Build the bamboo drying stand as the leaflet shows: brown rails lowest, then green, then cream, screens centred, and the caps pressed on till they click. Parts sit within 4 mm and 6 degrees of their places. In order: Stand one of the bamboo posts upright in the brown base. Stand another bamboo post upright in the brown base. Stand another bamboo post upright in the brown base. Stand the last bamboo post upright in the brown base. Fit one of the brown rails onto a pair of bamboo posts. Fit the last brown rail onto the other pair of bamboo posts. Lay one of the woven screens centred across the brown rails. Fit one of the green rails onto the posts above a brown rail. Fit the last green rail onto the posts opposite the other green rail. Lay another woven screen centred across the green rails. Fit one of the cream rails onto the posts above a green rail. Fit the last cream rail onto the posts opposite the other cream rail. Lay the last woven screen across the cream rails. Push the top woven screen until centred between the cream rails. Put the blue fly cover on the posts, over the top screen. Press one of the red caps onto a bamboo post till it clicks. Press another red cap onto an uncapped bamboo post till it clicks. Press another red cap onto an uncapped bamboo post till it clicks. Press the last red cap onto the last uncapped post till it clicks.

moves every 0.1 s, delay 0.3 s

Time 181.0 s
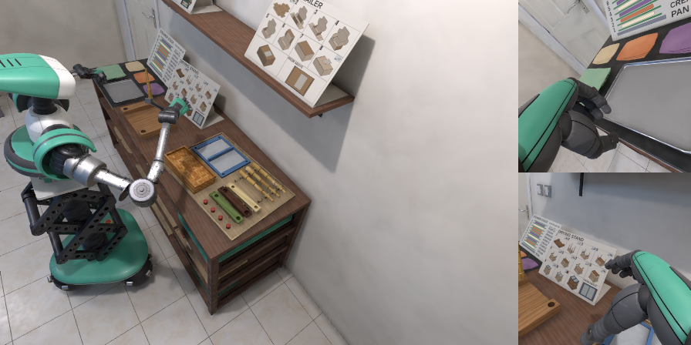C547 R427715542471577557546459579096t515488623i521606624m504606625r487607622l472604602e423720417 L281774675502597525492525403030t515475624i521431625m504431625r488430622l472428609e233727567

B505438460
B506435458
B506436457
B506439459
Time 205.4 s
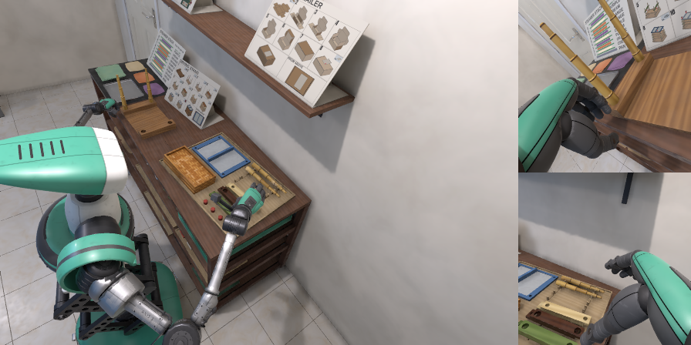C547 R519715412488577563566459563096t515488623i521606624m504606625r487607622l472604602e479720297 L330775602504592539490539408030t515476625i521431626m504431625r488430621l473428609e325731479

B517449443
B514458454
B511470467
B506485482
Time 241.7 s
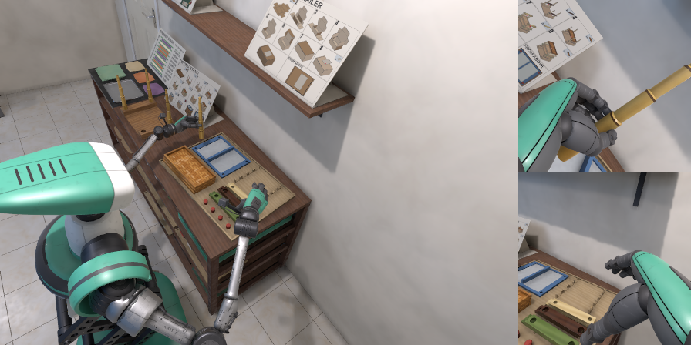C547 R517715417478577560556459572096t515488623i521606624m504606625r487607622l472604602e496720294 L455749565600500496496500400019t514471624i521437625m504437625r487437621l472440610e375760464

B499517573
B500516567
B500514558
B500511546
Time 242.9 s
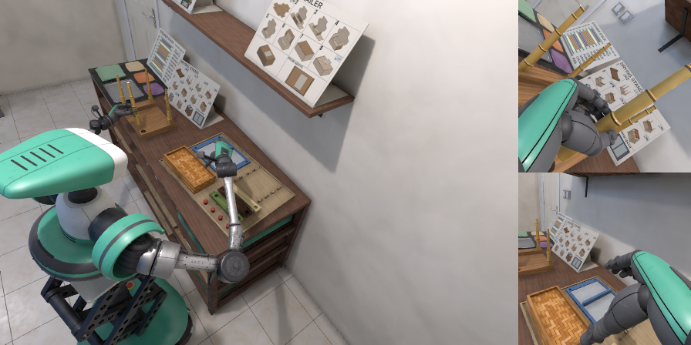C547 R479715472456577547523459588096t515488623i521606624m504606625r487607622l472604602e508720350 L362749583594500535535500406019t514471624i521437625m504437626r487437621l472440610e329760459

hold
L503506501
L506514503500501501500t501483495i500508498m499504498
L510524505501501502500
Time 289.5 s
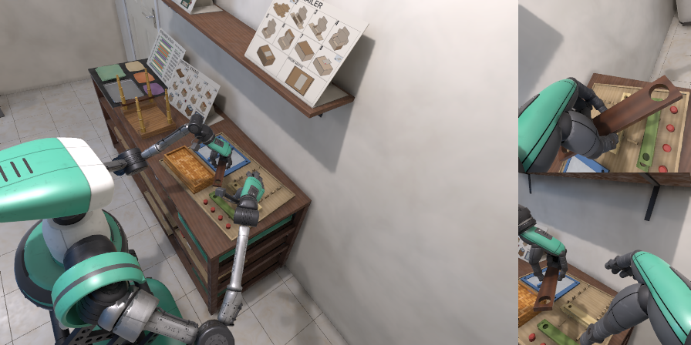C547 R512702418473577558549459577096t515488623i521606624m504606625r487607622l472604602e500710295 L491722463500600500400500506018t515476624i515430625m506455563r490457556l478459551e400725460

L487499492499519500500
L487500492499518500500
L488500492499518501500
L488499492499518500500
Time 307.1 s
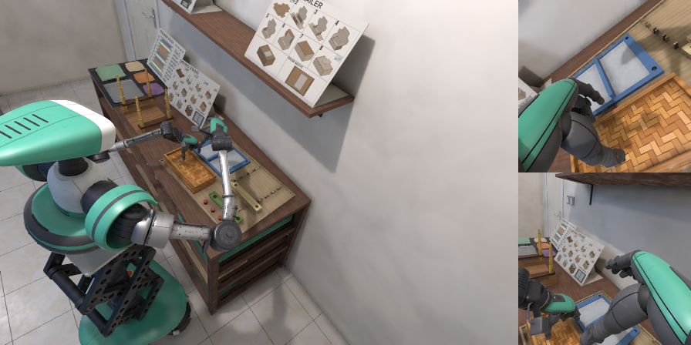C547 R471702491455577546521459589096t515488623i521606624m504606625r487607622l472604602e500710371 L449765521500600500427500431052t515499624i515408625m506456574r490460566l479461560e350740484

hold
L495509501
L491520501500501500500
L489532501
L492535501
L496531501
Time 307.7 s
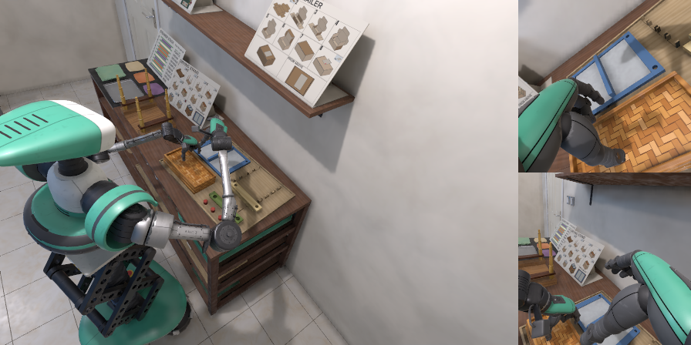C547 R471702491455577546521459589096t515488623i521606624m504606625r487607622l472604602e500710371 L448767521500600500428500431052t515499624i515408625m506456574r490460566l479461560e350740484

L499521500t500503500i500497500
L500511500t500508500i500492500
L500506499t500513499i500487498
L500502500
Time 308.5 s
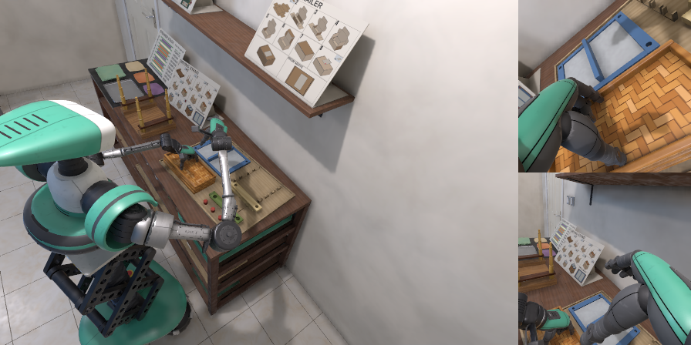C547 R471702491455577546521459589096t515488623i521606624m504606625r487607622l472604602e500710371 L445783521500600500427500432058t515503626i515404626m506456574r490460566l479461560e345744480

Lt500519494i501482493
Lt500520494i501480493
Lt500521493i501479492
Lt500521492
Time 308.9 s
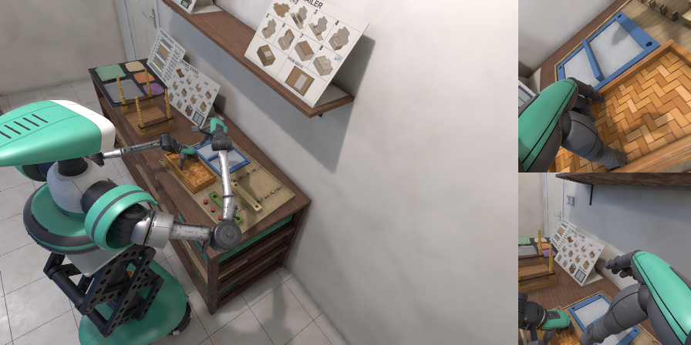C547 R471702491455577546521459589096t515488623i521606624m504606625r487607622l472604602e500710371 L445783522500600500427500432058t515503625i515404626m506456574r490460566l479461560e345744480

Lt500523491i501480492
Li500480493
Lt502524492i500480494
Lt499523492i500481495
Lt500523492i500482495
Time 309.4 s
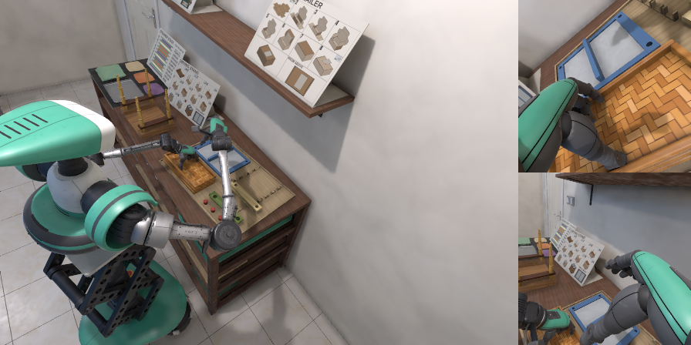C547 R471702491455577546521459589096t515488623i521606624m504606625r487607622l472604602e500710371 L445783522500600500427500432058t516503624i516404625m506456574r490460566l479461560e345744480

Lt502523492i500483495
L499495499t503524492
L499486499t503524491i500484495
L499470501t501523491i500483495
L498456503t499522490i500482495
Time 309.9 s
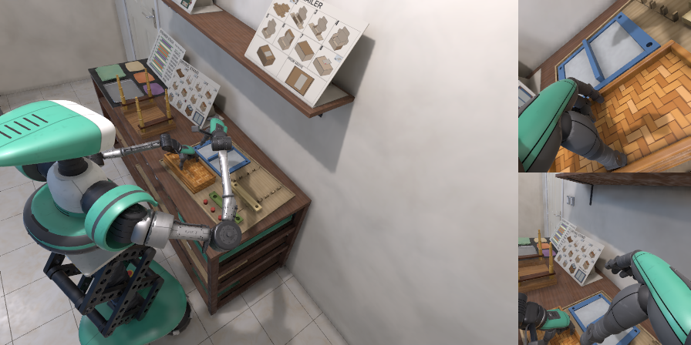C547 R471702491455577546521459589096t515488623i521606624m504606625r487607622l472604602e500710371 L445783522500600501427501432058t516504624i515405626m506456574r490460566l479461560e345744480

L494449509t500521491e501484516
L489448517500501500500
L485449523t499521492
L484449524499501499500t500521491i499481495
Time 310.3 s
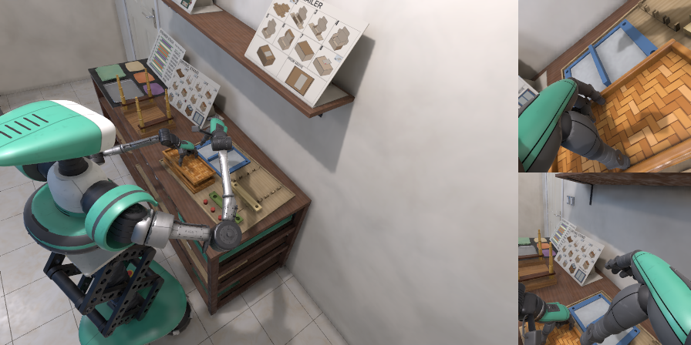C547 R471702491455577546521459589096t515488623i521606624m504606625r487607622l472604602e500710371 L444773522500600500427500432060t518508624i516409626m506456574r490460566l479461560e345742482

L483450525499501499500
L483450525499501500500t498521491i498481495
L482452527t500521491
L480454529500501500500
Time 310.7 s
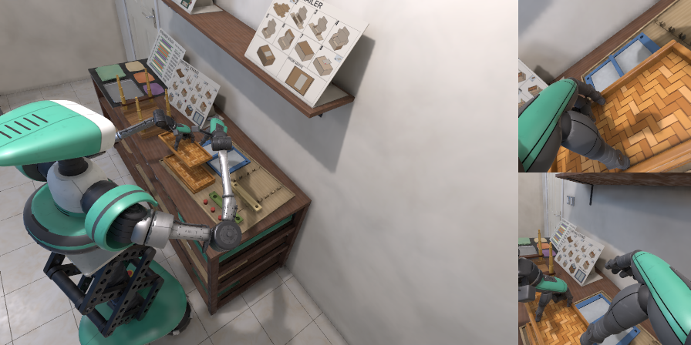C547 R471702491455577546521459589096t515488623i521606624m504606625r487607622l472604602e500710371 L439752530501600500426500432061t518508624i517409626m506456574r490460566l479461560e344735489

L478458533500502499500t500521490
L476462537
L473468540499501500500t499521491
L471474542499501500500t496520491
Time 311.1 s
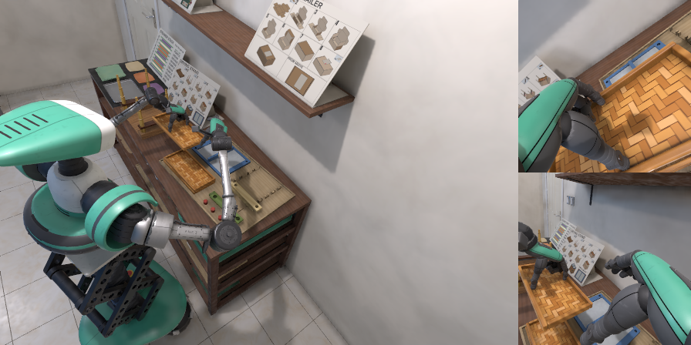C547 R471702491455577546521459589096t515488623i521606624m504606625r487607622l472604602e500710371 L432734539501600499426500433061t517508624i516410626m506456574r490460566l479461560e344726495

L470480545499501499500
L469486546500501499500t500520492
L468491547500501499500t498519492
L468495548500501499500t502518493i500481496
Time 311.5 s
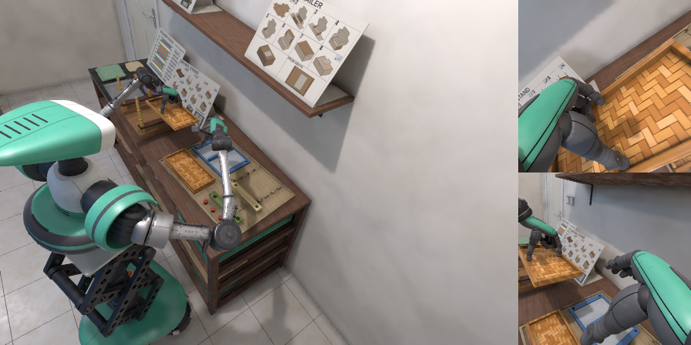C547 R471702491455577546521459589096t515488623i521606624m504606625r487607622l472604602e500710371 L420719556502600497424499435061t516509624i515410626m506456574r490460566l479461560e343716500

L472498541500501499500
L479499531500501499500t504517494
L488499518t502516494i500482495
L495499508t500515494
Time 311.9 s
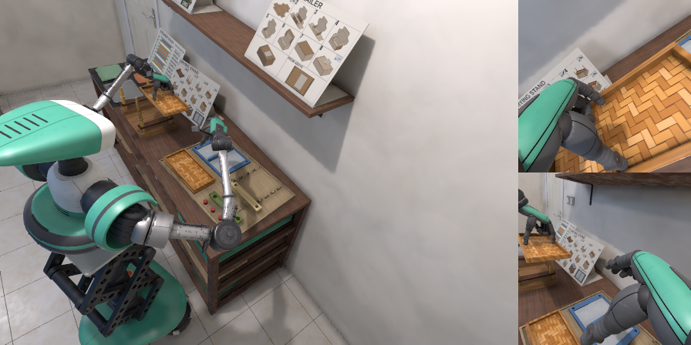C547 R471702491455577546521459589096t515488623i521606624m504606625r487607622l472604602e500710371 L407715575503600495423499437060t515508624i515409626m506456574r490460566l479461560e343707503

Li500482495
Lt501517494i500482495
hold
Lt501517494
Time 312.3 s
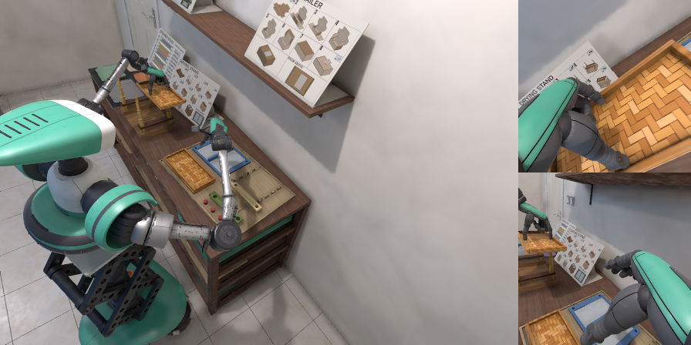C547 R471702491455577546521459589096t515488623i521606624m504606625r487607622l472604602e500710371 L401715584504600494422500438060t518507624i516408626m506456574r490460566l479461560e345701504

Li499483495
L500498499
Lt501517495i499484496
Lt500517495i499483496
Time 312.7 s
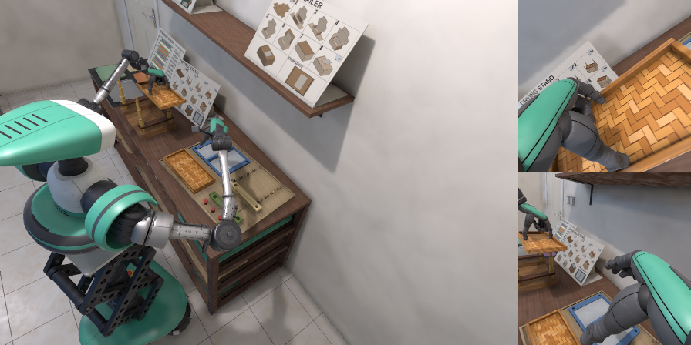C547 R471702491455577546521459589096t515488623i521606624m504606625r487607622l472604602e500710371 L400715584504600495422500437059t519506624i516407626m506456574r490460566l479461560e345701504

Li499484496
Lt501517494
Lt500517494i499484495
Li499483495
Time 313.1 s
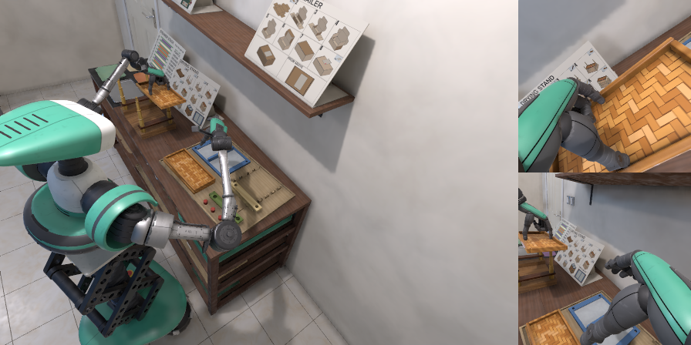C547 R471702491455577546521459589096t515488623i521606624m504606625r487607622l472604602e500710371 L401715584504600495422500437059t519506624i516407626m506456574r490460566l479461560e345701504

hold
Li499484496
hold
hold
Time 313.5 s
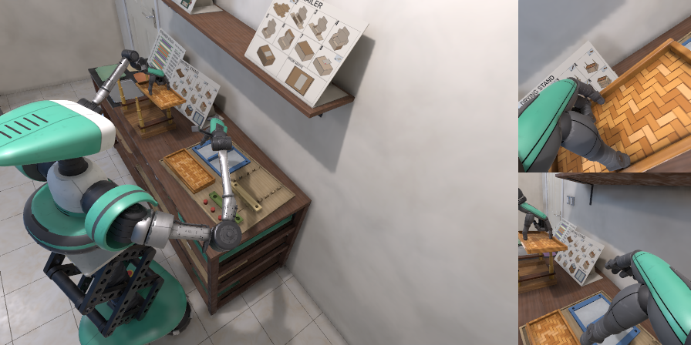C547 R471702491455577546521459589096t515488623i521606624m504606625r487607622l472604602e500710371 L401715584504600495422500437059t519506624i516408626m506456574r490460566l479461560e345701504

B501504500
B503515500
L498500501 B506529500
B509541500
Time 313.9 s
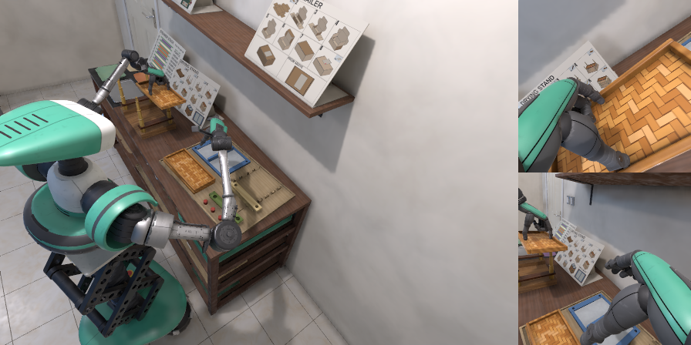C547 R471702491455577546521459589096t515488623i521606624m504606625r487607622l472604602e500710371 L401715584504600495422500437059t519506624i515407626m506456574r490460566l479461560e345701504

Li500485496 B512552500
B513559500
B514563500
B514562500
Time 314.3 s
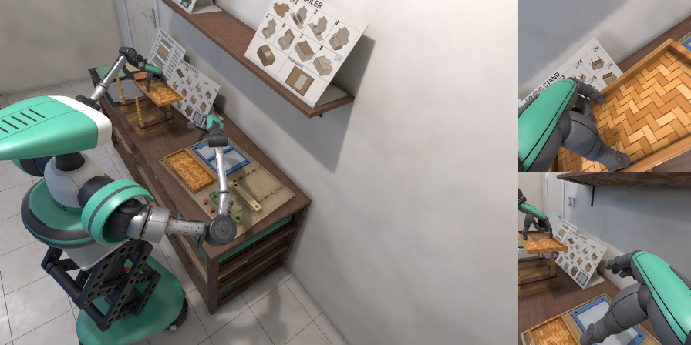C547 R465702498455576546521459589096t515488623i521606624m504606625r487607622l472604602e493710379 L394714591503600496422500437059t519506624i515407626m506456574r490460566l479461560e338701512

B513560500
B511553500
B509543500
B507530501
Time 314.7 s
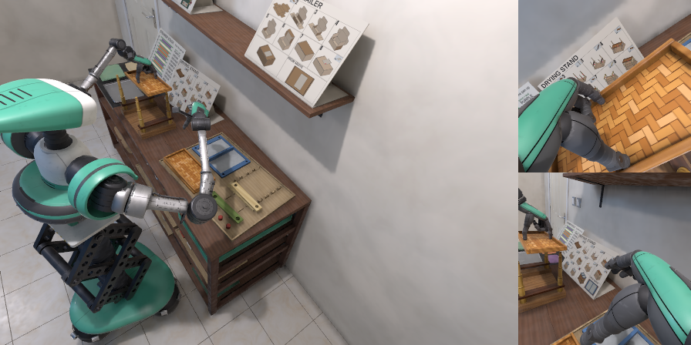C547 R447702519455577546521459589096t515488623i521606624m504606625r487607622l472604602e477710398 L376715611504600495422500437060t519507624i516408626m506456574r490460566l479461560e321701531

B504517501
Li499485497
hold
Li499486497
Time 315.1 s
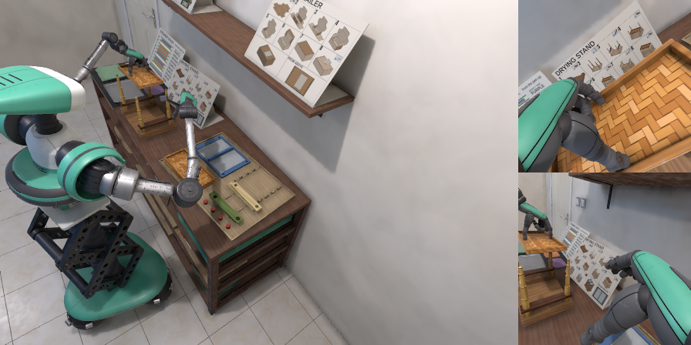C547 R435702533456577545521460589096t515488623i521606624m504606625r487607622l472604602e464710412 L364716625504600495422500437060t519507624i516408626m506456574r490460566l479461560e309701545

hold
Li499485496
hold
Li499483495
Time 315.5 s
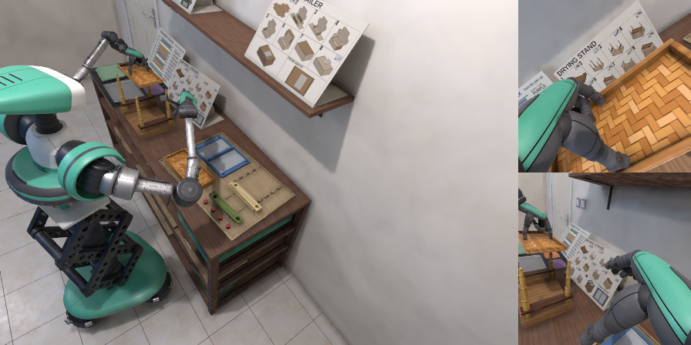C547 R434702533455577546521459589096t515488623i521606624m504606625r487607622l472604602e463710414 L364715626504600495422500437060t519507624i516408627m506456574r490460566l479461560e308701546

hold
Li500482495
hold
Li500483496
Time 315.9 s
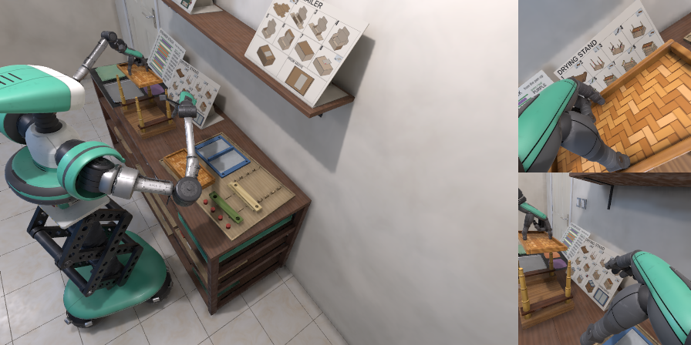C547 R434702534455577546521459589096t515488623i521606624m504606625r487607622l472604602e463710414 L363715627504600495422500437060t519507624i515408627m506456574r490460566l479461560e308701546

hold
Li499482495
hold
hold
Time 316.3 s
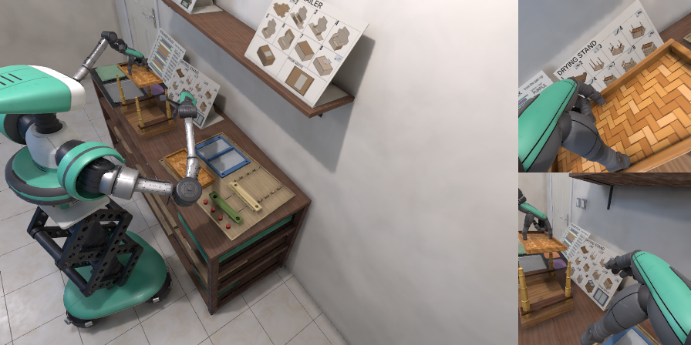C547 R434702534455577546521459589096t515488623i521606624m504606625r487607622l472604602e463710414 L363715626504600495422500437060t519507624i516408626m506456574r490460566l479461560e308701546

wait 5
L501509498502500502500
L501520496504501503500
L501533496504501503500
L500540498503501502500
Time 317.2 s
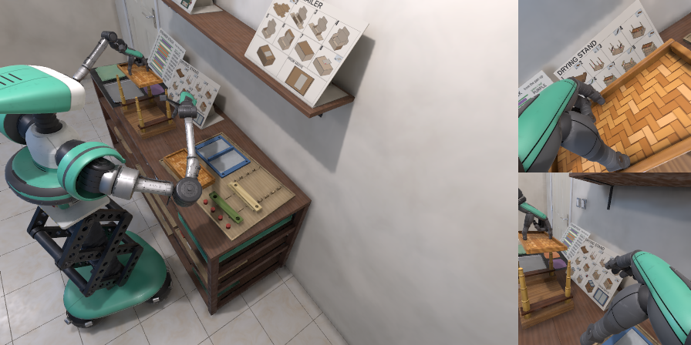C547 R434702534455577546521459589096t515488623i521606624m504606625r487607622l472604602e463710414 L363715626504600495422500437060t519507624i516408626m506456574r490460566l479461560e308701546

L500545499
L499545500501500501500
L499545500
L500545500
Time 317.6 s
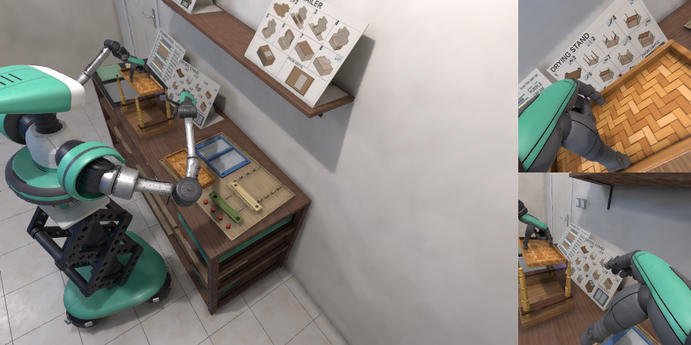C547 R434702534455577546521459589096t515488623i521606624m504606625r487607622l472604602e463710414 L363725625500600500421500438060t519507624i516408626m506456574r490460566l479461560e304710544

L500545500
L500544500
L500544500
L499542500
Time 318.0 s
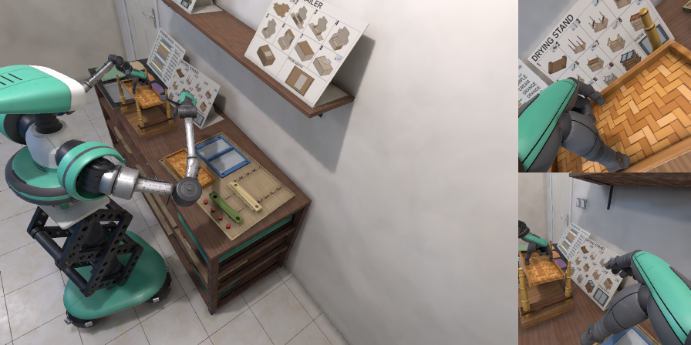C547 R434702534455577546521459589096t515488623i521606624m504606625r487607622l472604602e463710414 L363746626499600501421499438060t519507624i516408626m506456574r490460566l479461560e302718541

L499533500
L500522500i499483496
L500511499
Li499482495
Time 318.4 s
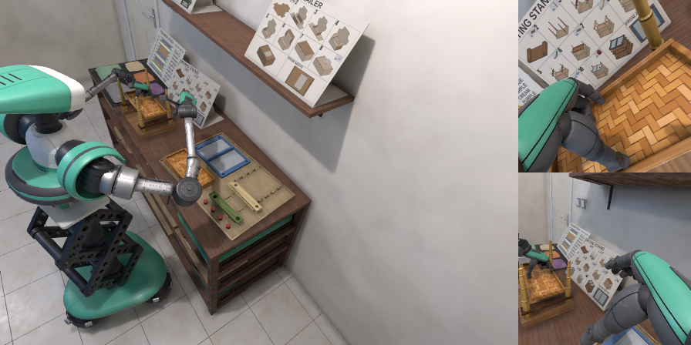C547 R434702534455577546521459589096t515488623i521606624m504606625r487607622l472604602e463710414 L363765626498600501421499439060t519507624i516408626m506456574r490460566l479461560e303724539

hold
Li499481494
Li499481495
Li499482495
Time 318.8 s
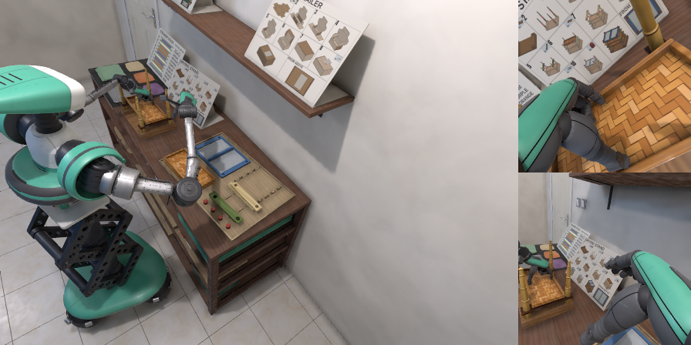C547 R434702534455577546521459589096t515488623i521606624m504606625r487607622l472604602e463710414 L363771625498600501421499439060t519507624i516408627m506456574r490460566l479461560e304726538

Li500481495
hold
Li500482495
hold
L500499500i499483495
Li499483496
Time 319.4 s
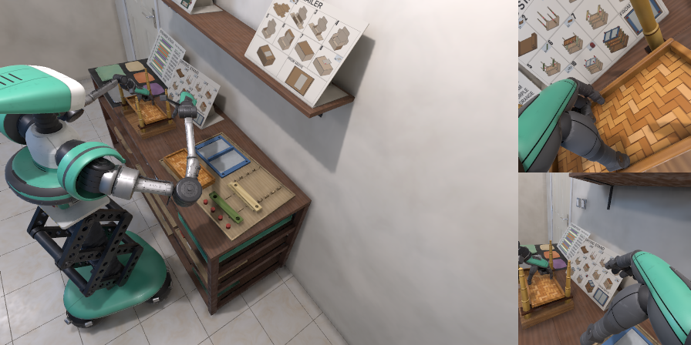C547 R434702534455577546521459589096t515488623i521606624m504606625r487607622l472604602e463710414 L363771625498600501421499439059t519506624i516408626m506456574r490460566l479461560e304725538

Li499482495
hold
Li499483495
L500501500i499484496
L501505500499500499500
L501506500
hold
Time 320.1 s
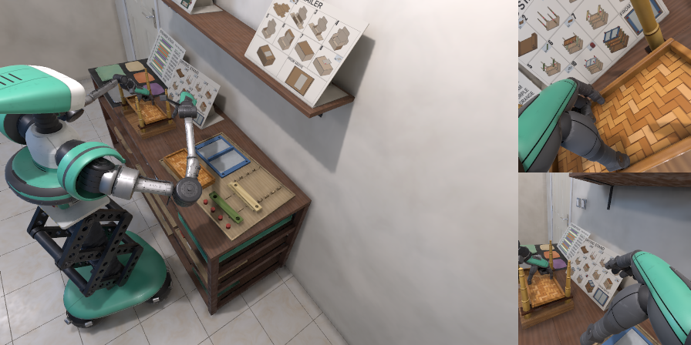C547 R434702534455577546521459589096t515488623i521606624m504606625r487607622l472604602e463710414 L363771626498600501421499438059t519506624i516408626m506456574r490460566l479461560e304725538

L499501499t497497500i499501500
Lt496494500i499502499
L499500499
L499499499t498494500
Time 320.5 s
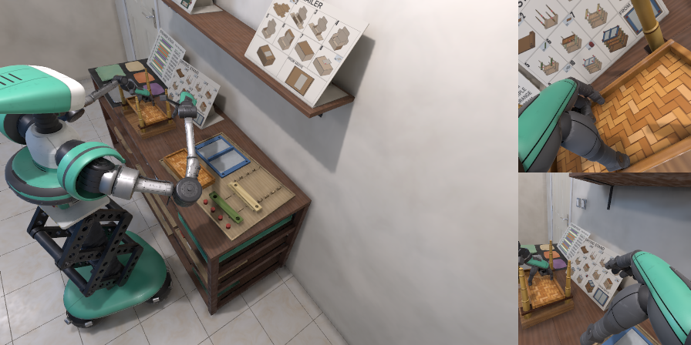C547 R434702534455577546521459589096t515488623i521606624m504606625r487607622l472604602e463710414 L363773626500600500421500439060t519506624i515408626m506456574r490460566l479461560e305725538

Lt500494501i501504501
L499499499t500497500i501500500
hold
hold
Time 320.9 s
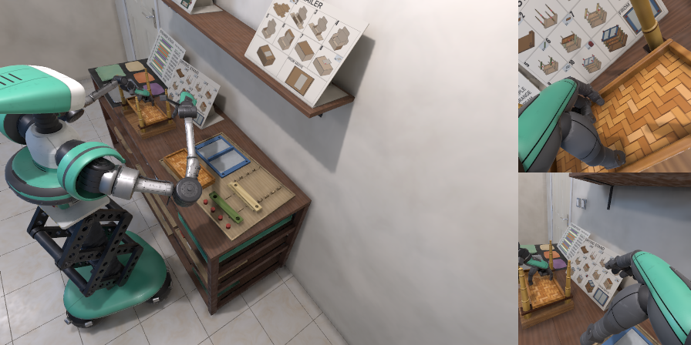C547 R434702534455577546521459589096t515488623i521606624m504606625r487607622l472604602e463710414 L363773625499600500421500439052t515500624i515410625m506456574r490460566l479461560e304726538

hold
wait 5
L500490500
L500478500
L500462500
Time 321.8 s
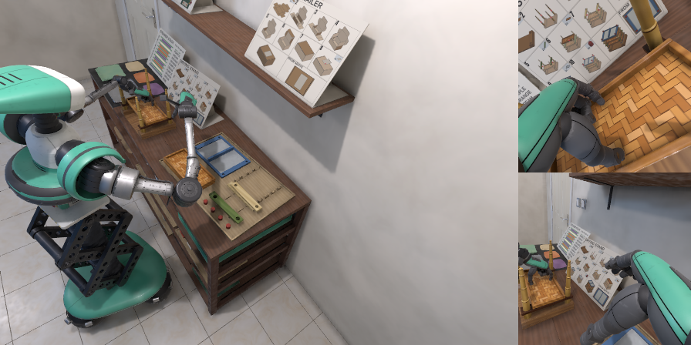C547 R434702534455577546521459589096t515488623i521606624m504606625r487607622l472604602e463710414 L363773625499600500421500439049t515497624i516410625m506456574r490460566l479461560e304726537

L500451499
L500445499
L500444500
L500444500
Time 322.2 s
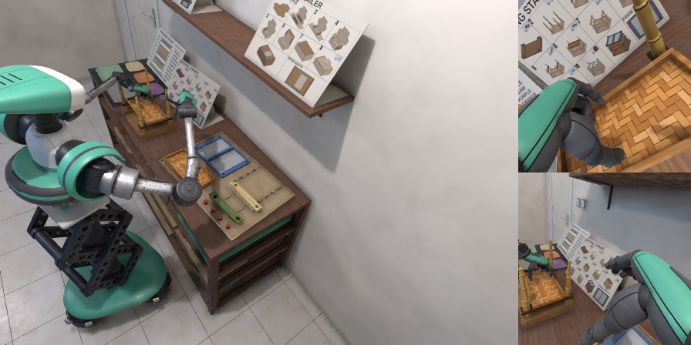C547 R434702534455577546521459589096t515488623i521606624m504606625r487607622l472604602e463710414 L363765625499600500421500438049t515497624i516410625m506456574r490460566l479461560e303724538

L500444499
L501445498
L504448494t500496500i499504500
L515463480500497501500t500490500i499510500e502491503
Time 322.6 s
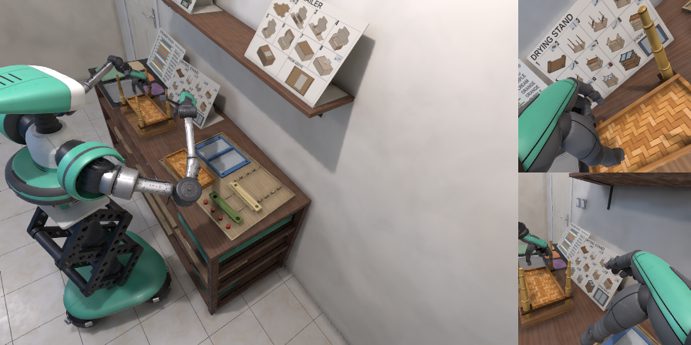C547 R434702534455577546521459589096t515488623i521606624m504606625r487607622l472604602e463710414 L363742625500600500421500438049t515497624i516410625m506456574r490460566l479461560e302717542

L526480465500495501500t500487500i500513500e498506498
L532494456499493500500t500487500i500512500
L533499455499493500500t500498500i500502500
L533503454499493500500t501492499i501509499m500500498r500500498l500499498
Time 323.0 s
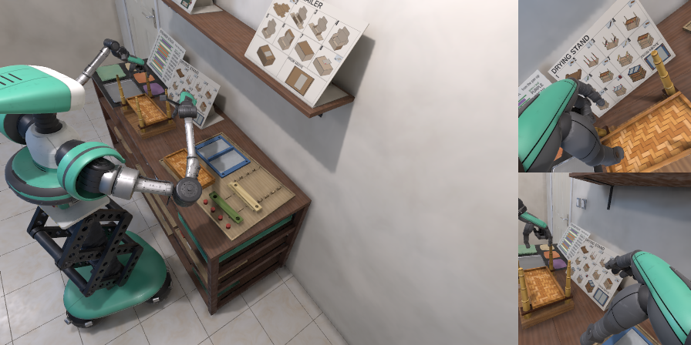C547 R434702534455577546521459589096t515488623i521606624m504606625r487607622l472604602e463710414 L365722622500600501422500437044t515493624i515414625m506456574r490460566l479461560e304710544

L533504454499493500500t500499500i500502500m499500500r500500499l500499500
L533508455499493500500t500497500r500499500
L533514457499493500500t500496500i500505500m500500501
L531521459499494500500t501487498i501513497m501500497r500500498l500500498
